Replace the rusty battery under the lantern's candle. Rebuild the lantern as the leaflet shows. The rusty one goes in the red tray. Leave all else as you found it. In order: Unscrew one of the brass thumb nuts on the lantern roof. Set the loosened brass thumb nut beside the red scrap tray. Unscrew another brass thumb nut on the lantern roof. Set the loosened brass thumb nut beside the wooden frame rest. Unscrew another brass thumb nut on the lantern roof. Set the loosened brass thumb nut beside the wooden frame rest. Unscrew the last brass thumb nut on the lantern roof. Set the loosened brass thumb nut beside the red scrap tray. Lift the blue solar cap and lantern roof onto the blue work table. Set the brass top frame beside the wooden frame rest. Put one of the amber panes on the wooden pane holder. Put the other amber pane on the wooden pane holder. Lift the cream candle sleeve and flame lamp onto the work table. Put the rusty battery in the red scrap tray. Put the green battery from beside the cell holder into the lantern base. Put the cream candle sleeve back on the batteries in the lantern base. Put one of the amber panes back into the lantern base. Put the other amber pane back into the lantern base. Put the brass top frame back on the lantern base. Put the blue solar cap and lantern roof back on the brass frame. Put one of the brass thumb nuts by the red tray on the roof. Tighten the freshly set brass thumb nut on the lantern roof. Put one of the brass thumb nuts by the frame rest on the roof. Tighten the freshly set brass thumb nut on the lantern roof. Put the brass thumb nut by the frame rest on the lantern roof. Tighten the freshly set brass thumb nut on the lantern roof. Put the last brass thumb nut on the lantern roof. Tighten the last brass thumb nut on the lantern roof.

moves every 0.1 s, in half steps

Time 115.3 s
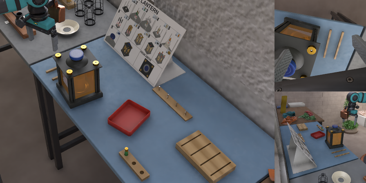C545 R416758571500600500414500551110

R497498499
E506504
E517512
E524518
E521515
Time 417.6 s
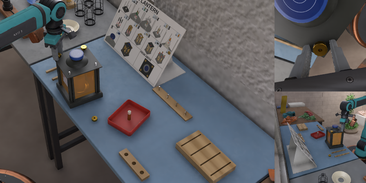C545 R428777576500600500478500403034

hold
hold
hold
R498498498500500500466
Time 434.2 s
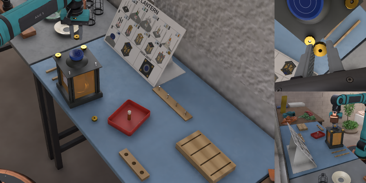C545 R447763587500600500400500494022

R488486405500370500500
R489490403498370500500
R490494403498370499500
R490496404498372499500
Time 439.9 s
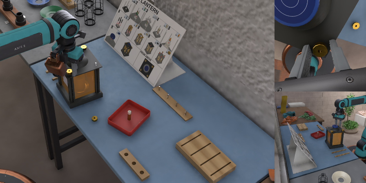C545 R443777551500600500592500461034

hold
R499498498500476500500
R499498498500432500500
R499498498500392500500
R498496499500368500500
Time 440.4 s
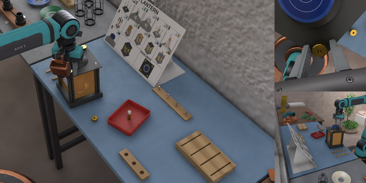C545 R443777551500600500599500490034

R498496498500360500500
R498496500500358500500
R498498499500358500500
R498498499501358498500
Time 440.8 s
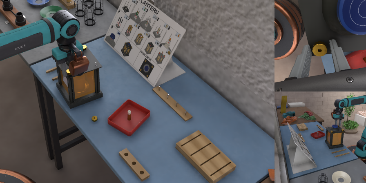C545 R443777551499600500576501565034

R498498499501358498500
R499498498502358499500
R499498498500360500500
R498498499500360500500
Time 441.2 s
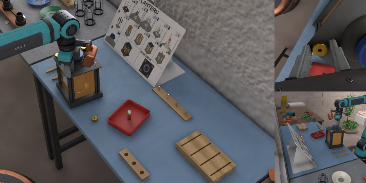C545 R443777551500600500505500600034

R498496498500360500500
R498496498500358500500
R499496497500358500500
R498498499500358500500
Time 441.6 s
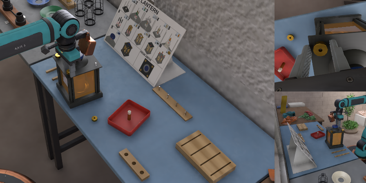C545 R443777551500600499430500572034

R499498499501358501500
R499498498501358502500
R499498498500360500500
R498498498502360500500
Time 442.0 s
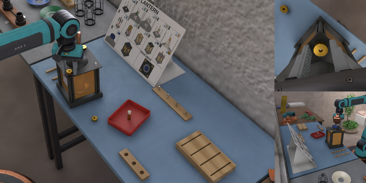C545 R443777551500600500400500498034

R498498500500360500500
R498498500500358500500
R498498499500358500500
R498498499500378500500
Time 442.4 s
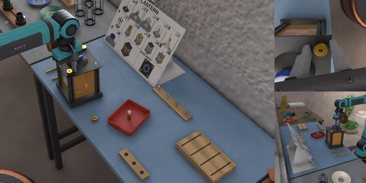C545 R443777551500600500433500426034

R499496499500422500500
hold
R499498498
hold
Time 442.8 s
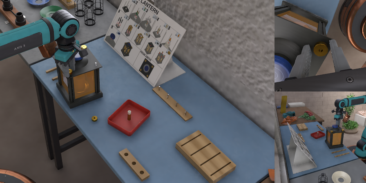C545 R443777551500600500461500408034

R499498498500500500500
hold
R497498499500500500466
hold
hold
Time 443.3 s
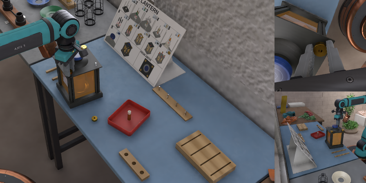C545 R443777551500600500461500408022

hold
R499498498500504500500
R499498498500540500500
R499498498500586500500
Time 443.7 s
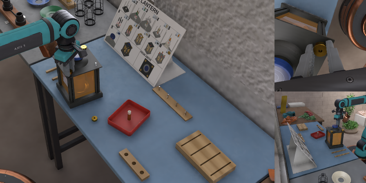C545 R443777551500600500457500410022

R497498499500622500500
R499498498500636500500
R499498499500640500500
R500498500500642500500
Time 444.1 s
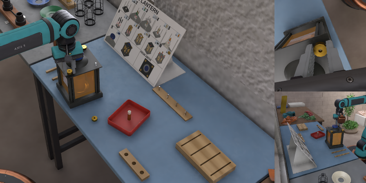C545 R443777550500600500404500471022

R500498500500642500500
R500498500500642500500
R500498500500640500500
R500498500500640500500
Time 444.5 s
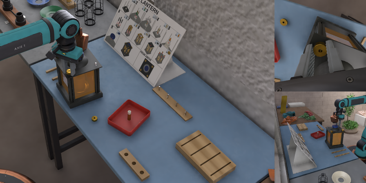C545 R443777550500600500413500550022

R500498500500642500500
R500498500502642499500
R500498500501642499500
R500498500501642498500
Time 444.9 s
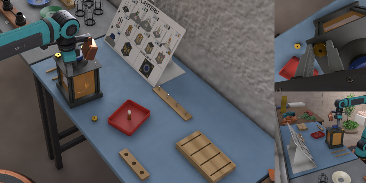C545 R443777551499600500477500597022

R501498498501642498500
R502498498500642500500
R502498498500640500500
R501498498500640500500
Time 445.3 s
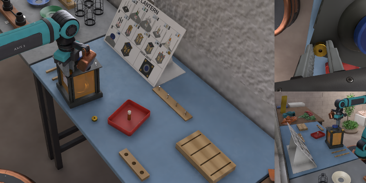C545 R443777551500600501555500584022

R501498497500642500500
R500498497500642500500
R501498498500642500500
R501498498500642500500
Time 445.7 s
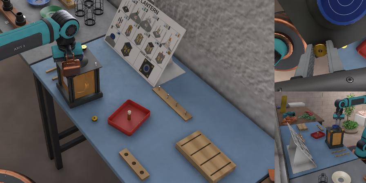C545 R443777551500600501599500517022

R501498498500638500500
R500498498500604500500
R500498498500560500500
hold
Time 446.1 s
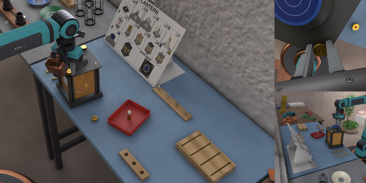C545 R443777551500600500593500463022

hold
hold
hold
R499498498500500500512
hold
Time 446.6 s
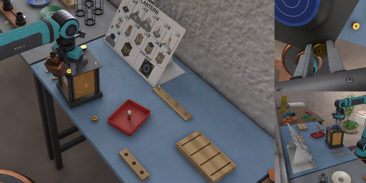C545 R443777551500600500592500461033

hold
hold
R499498498500484500500
R499498498500442500500
R499498498500400500500
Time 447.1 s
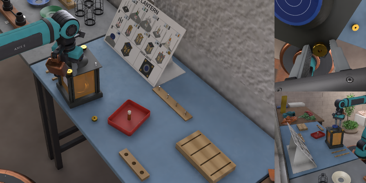C545 R443777551500600500594500465034

R497498499500370500500
R498498498500360500500
R498498498500358500500
R499498498500358500500
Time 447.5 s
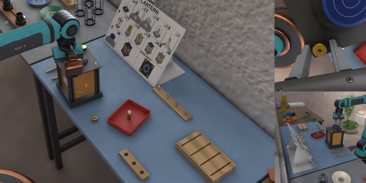C545 R443777551500600500589500545034

R498498499501358498500
R498496499501360498500
R497496500502360499500
R497498499500360500500
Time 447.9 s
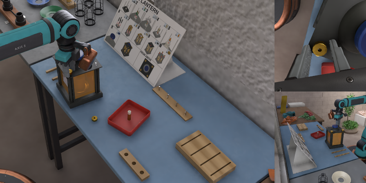C545 R443777551500600500529500596034

R498498499499358498500
R498498498500358498500
R498498498500358500500
R499498497500358500500
